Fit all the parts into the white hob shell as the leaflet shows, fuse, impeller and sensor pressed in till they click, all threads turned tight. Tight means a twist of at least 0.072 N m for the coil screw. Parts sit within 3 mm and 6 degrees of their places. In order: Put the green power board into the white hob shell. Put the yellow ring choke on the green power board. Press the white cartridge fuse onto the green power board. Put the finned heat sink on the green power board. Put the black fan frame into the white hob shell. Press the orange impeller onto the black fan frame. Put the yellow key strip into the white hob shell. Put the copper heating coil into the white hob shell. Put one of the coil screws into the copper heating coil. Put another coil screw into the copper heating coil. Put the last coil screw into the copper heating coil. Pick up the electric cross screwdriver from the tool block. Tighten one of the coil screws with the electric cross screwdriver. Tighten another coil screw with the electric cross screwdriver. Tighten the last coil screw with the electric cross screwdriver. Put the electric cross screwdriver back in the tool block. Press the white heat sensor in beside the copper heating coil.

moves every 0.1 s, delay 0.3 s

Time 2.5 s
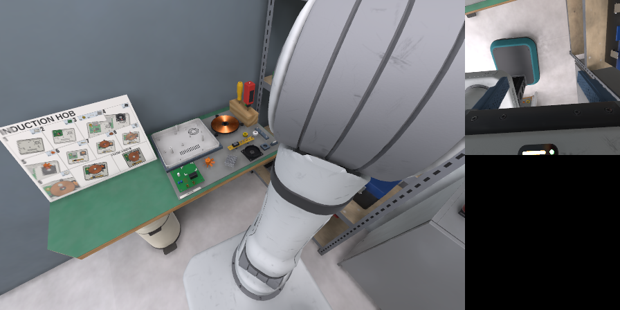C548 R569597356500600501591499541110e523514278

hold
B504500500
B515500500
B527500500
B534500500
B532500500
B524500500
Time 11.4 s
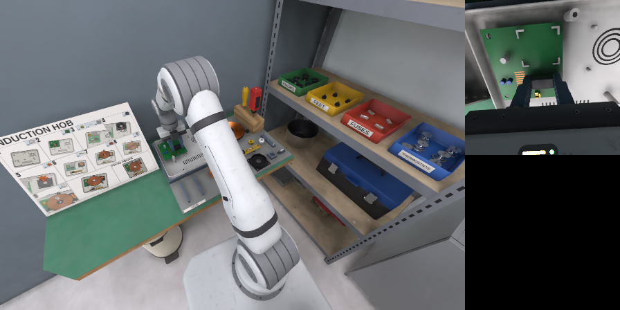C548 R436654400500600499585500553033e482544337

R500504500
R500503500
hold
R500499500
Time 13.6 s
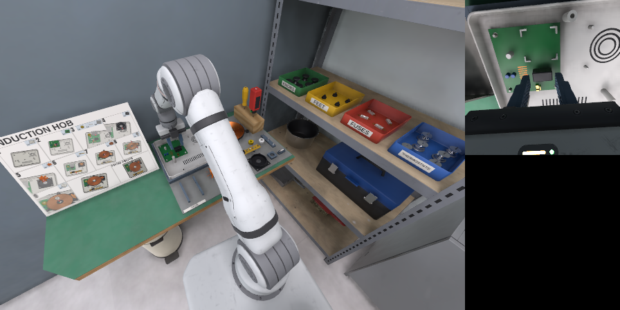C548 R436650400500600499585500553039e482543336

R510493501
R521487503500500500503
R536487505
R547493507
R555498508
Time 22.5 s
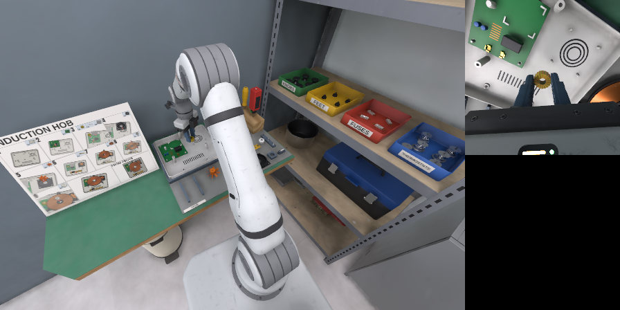C548 R450644405500600500540500592026e490539335

R456506495500489501500
R473513497500493501500
R489517499
R498512500
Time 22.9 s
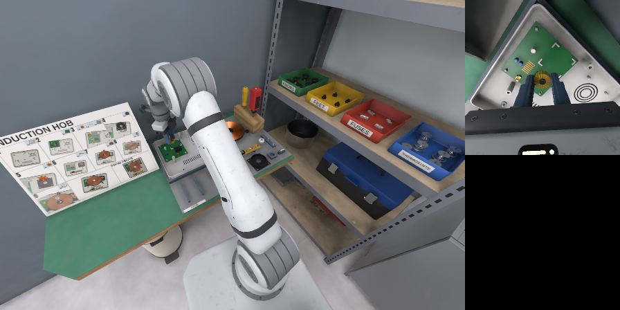C548 R428645403500600500520500598026e479545336

hold
hold
R500500500
hold
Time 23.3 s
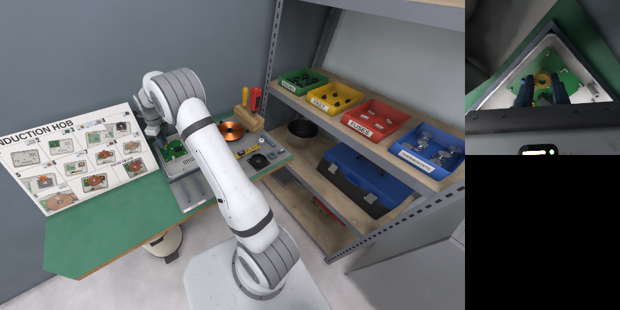C548 R420650402500600499514501599026e474550337

R500502499
R500503499
R500504499
R500504500
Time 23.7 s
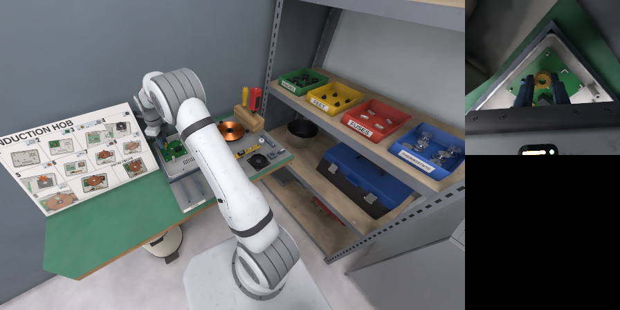C548 R420650402500600500514500599026e474550338

R500504500
R500505500
R500505500
R500505500
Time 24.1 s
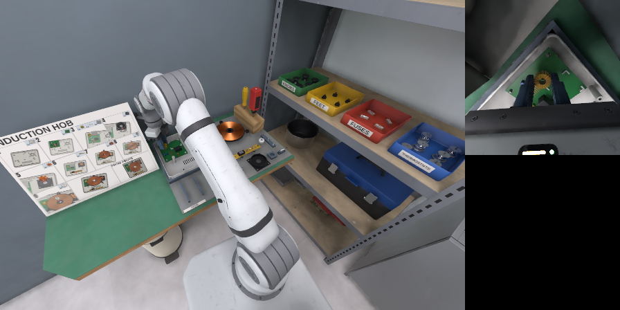C548 R420652402500600500514500599026e473551338

R500504500
R500505500
R500505500
R500504500
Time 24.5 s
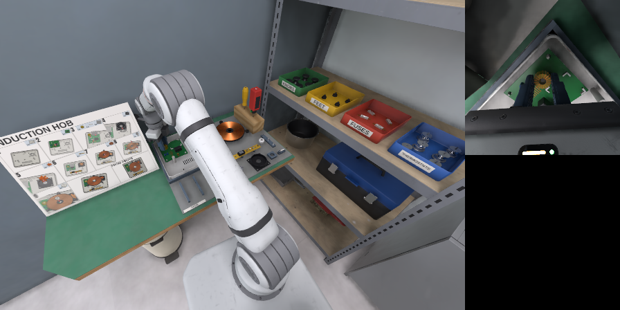C548 R420654402500600500514500599026e473551338

R500502499
R500500500
hold
hold
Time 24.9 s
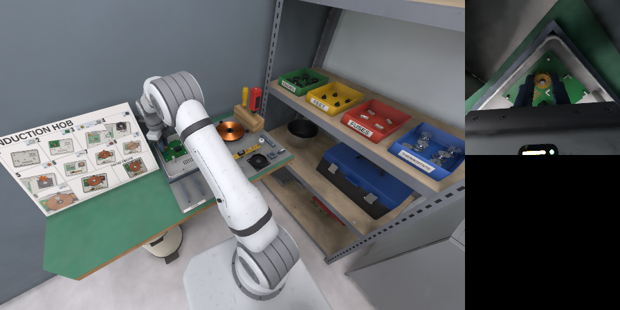C548 R420656402500600500514500599026e472552339

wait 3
R500500499500500500510
R501500499500500500507
hold
R500500500
R500498500
R500494500
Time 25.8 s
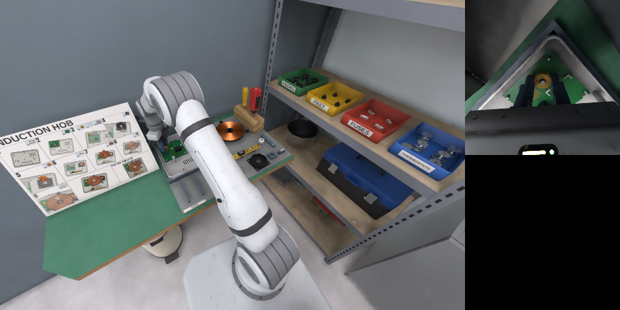C548 R420656401500600500514500599027e473552339

R500489500
R500485500
R500485500
R500490500
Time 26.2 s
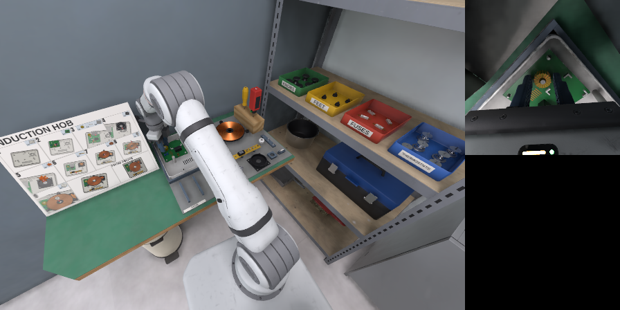C548 R420655401500600500514500599033e473552339

hold
hold
hold
R509494500
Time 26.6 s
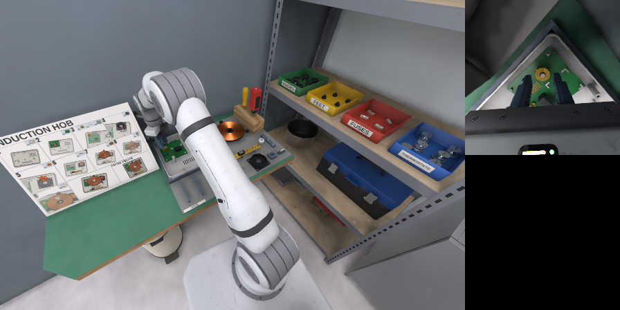C548 R420650402499600500514500599033e474550337

R519488500500502500485
R529487499500509498500
R534493499499515497500
R537498499499518496500
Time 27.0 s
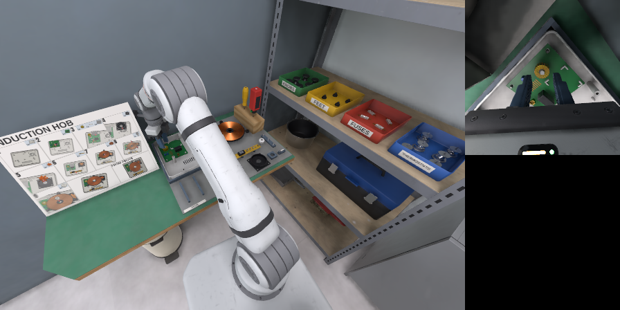C548 R423648401500600500515500599033e475549337

R539499499498519496500
R539499498498519495500
R539500499498520495500
R539499499498520496500
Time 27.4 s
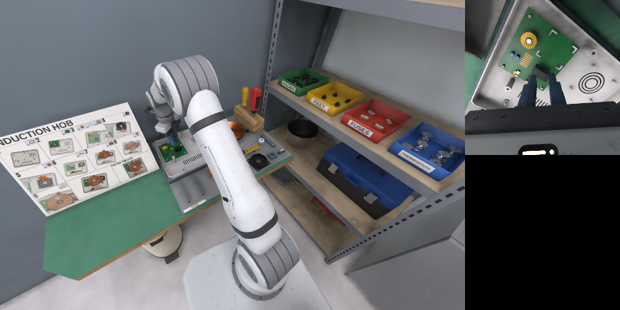C548 R437646401503600498535500594018e481543335

R539499498498519496500
R539500498497519496500
R539500498497519497500
R539499498497519497500
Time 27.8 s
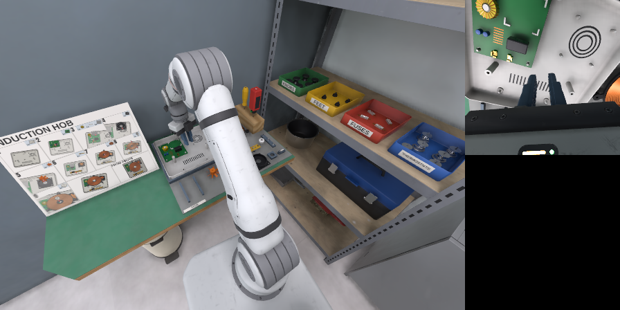C548 R453646401508599493561501580018e488540336

R538499498497519497500
R537500498496519497500
R538500498496519498500
R538499498496519498500
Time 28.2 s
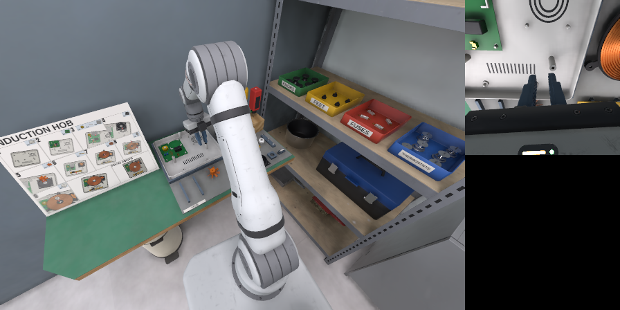C548 R470646400509599487580500560018e495537336

R538499498496519498500
R537500498496519498500
R537500498496520498500
R537499498496520499500
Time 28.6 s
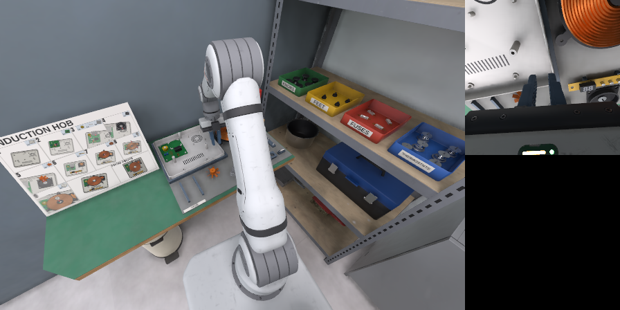C548 R488645399507597478595501532018e505536338

R537499498496519499500
R537499498496519500500
R536500498495519500500
R536500499495519500500
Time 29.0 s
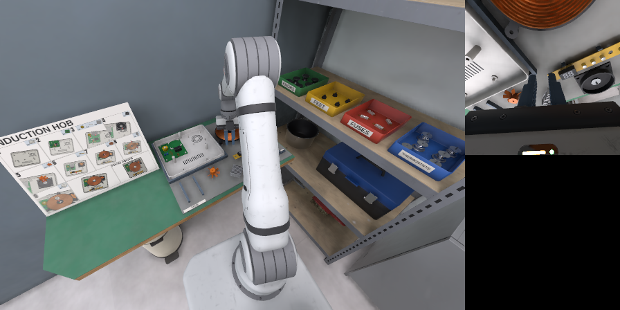C548 R501645399501596472600500507018e512536339

R536500499496519500500
R536499499496519501500
R536499499496519501500
R536499500496519501500
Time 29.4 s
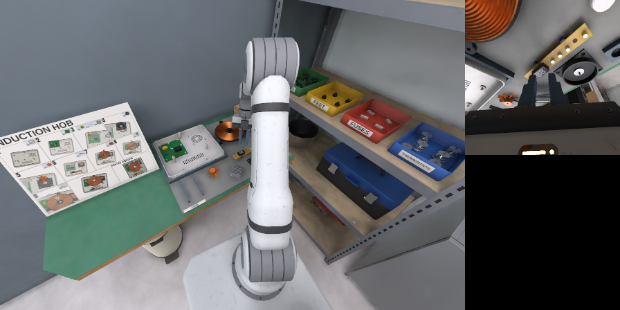C548 R517645398492594466598500479018e521536341

R536499500496519501500
R536499499496519502500
R536500500497519502500
R536499500497520502500
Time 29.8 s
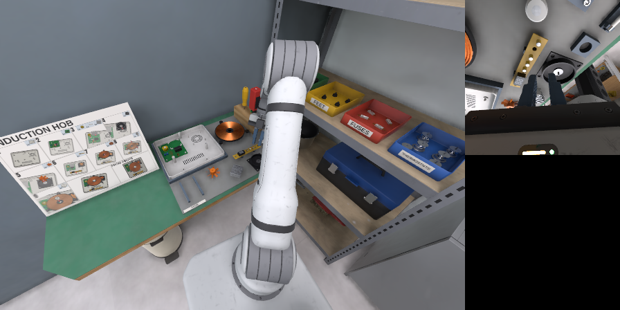C548 R532645398481592465588500452018e531538343

R535500500497520503500
R534500501497518503500
R532500501498517502500
R524503501499513502500
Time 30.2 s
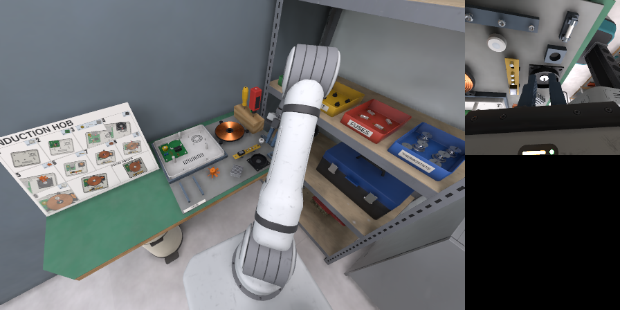C548 R547645398468589468571500429018e542540343

R515507500499507501500
R507506500499503500500
R502502500500501500500
hold
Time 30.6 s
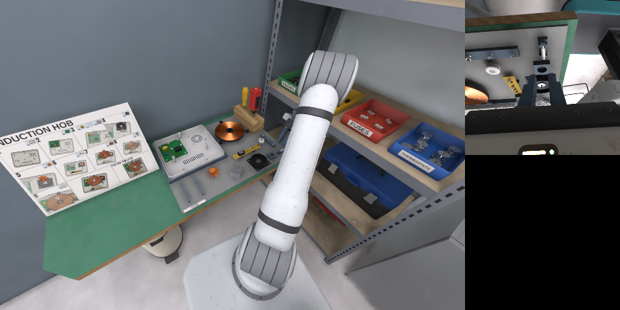C548 R559646398458587473554500416018e551543343

hold
R501507501
R502514502
R502517502
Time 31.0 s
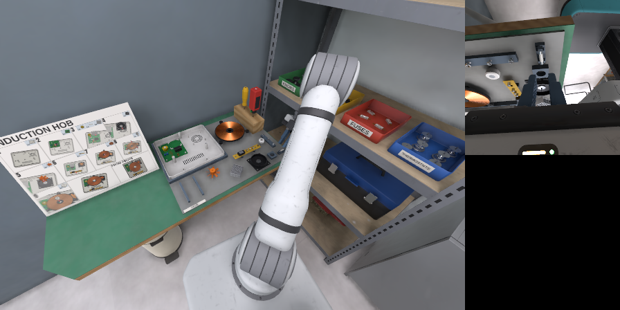C548 R560647398457586474553500415018e553544343

R502514501
R501511500
R500510500
R500506500
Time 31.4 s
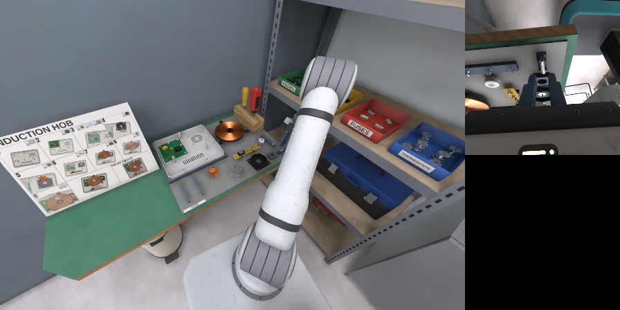C548 R561652399457586473553500415018e554547345

R500502500
hold
R500500500500500500482
hold
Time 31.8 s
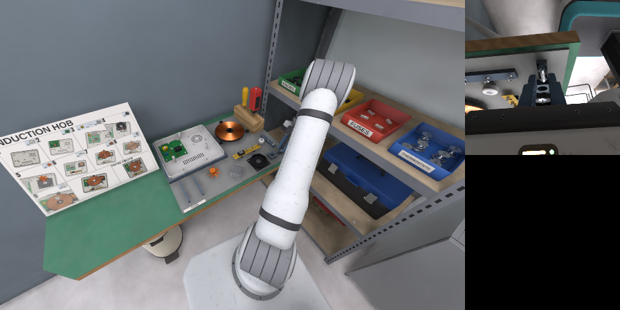C548 R561656399457586474553500415018e555549347

hold
hold
hold
hold
hold
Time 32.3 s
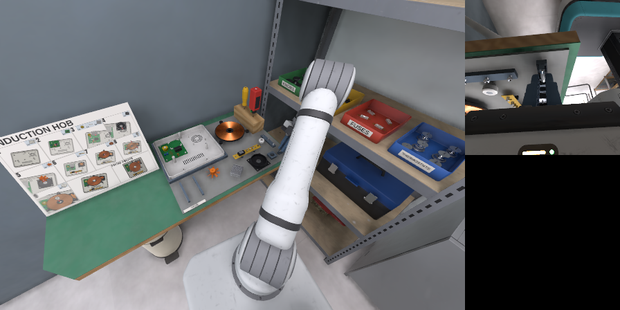C548 R561656399457586473553500415006e555549347

hold
R500495500
R500490500
R500483500
R497479500
R481479499
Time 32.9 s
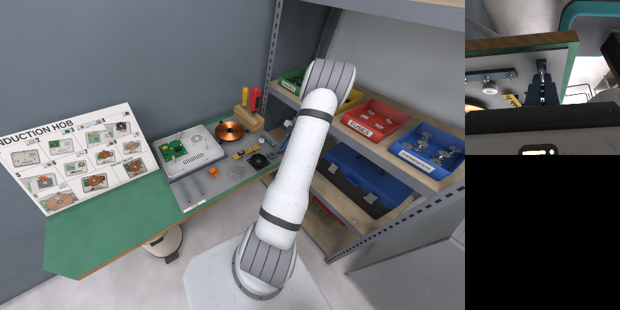C548 R561654399457586473553500415005e555548346

R462484497
R449491496
R445496496
R444499496
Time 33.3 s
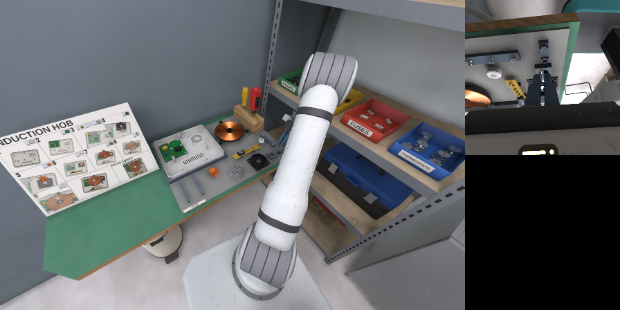C548 R556647399457587474553500415005e552544343

R443500495
R443500495
R444500495500500500500
R444499496
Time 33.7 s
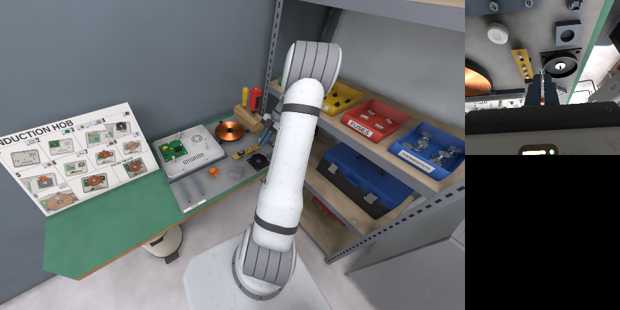C548 R533645397458587473553500415005e541538341

R444499496
R444500496
R444500496
R444500496
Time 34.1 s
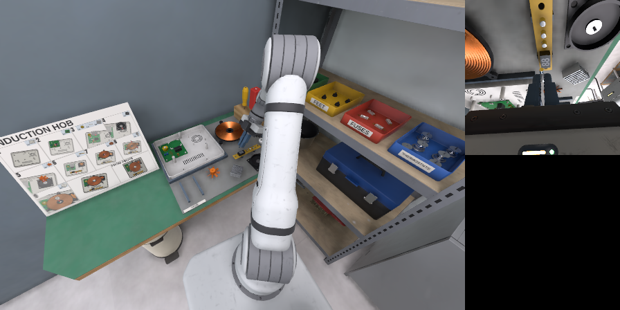C548 R506645395458587473553499415005e526534339

R444500496
R444500495
R444500496
R444499496
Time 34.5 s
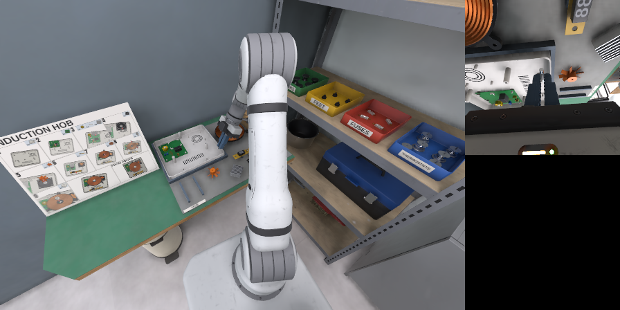C548 R485645393458587473553500415005e518534338

R443499496
R444500496
R445500496
R449503497
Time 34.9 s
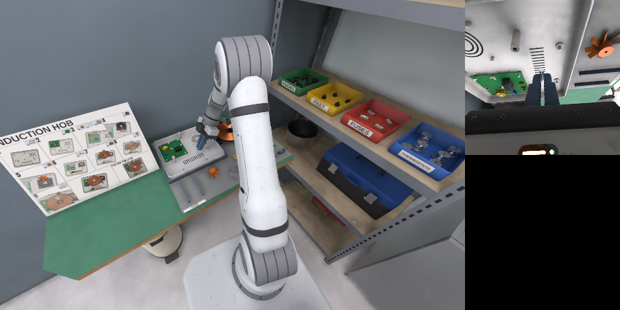C548 R461645391458587473553499415005e507535337

R455507498
R472514498
R488518499
R498513500
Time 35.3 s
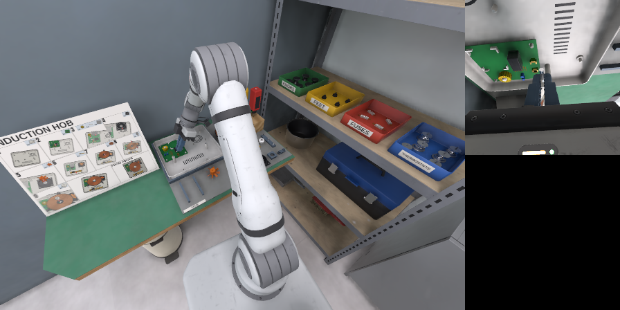C548 R439646390458587473553500415005e496538338

R500504500500499500500
R501500500
hold
hold
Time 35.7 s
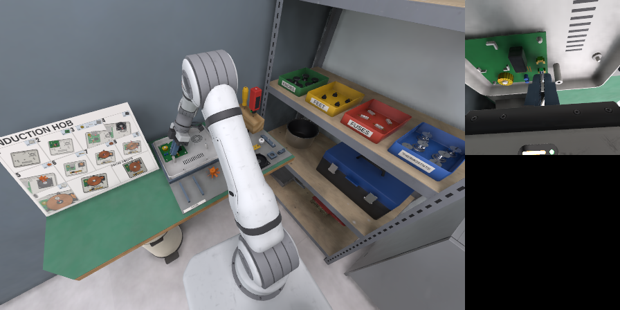C548 R433652389457586473553500415005e491542340

hold
R501500500
R501502501500501500500
R501504502
R501505501
R500505501
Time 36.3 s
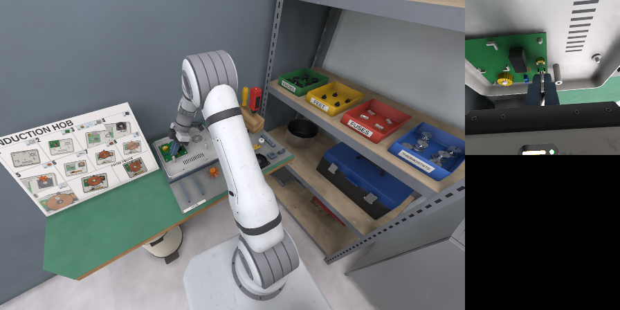C548 R433652389458586473554500416005e491542341

R500504500
R500504500
R500505500
hold
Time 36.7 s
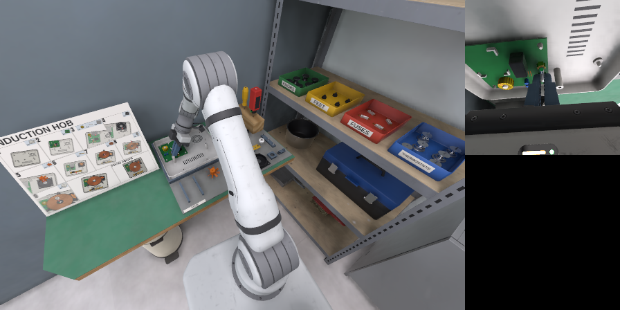C548 R434654390458586473553500415005e491543342

R500499500
hold
hold
hold
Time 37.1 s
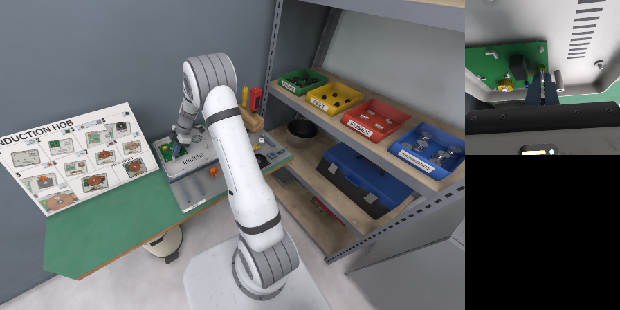C548 R434655390457586473553500415005e491544342

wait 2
R500503500
R500506500
R500506500
R500507500
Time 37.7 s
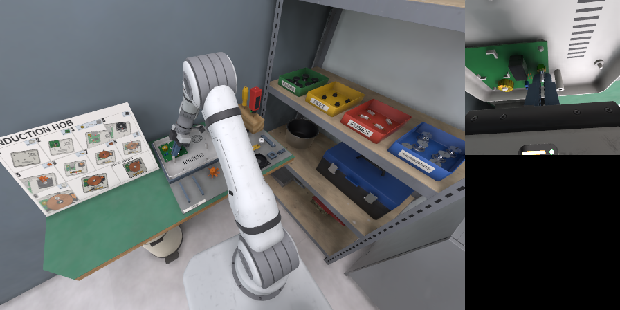C548 R434655390457586473553500415005e491544342

hold
R500506500
R500504500
R500501500
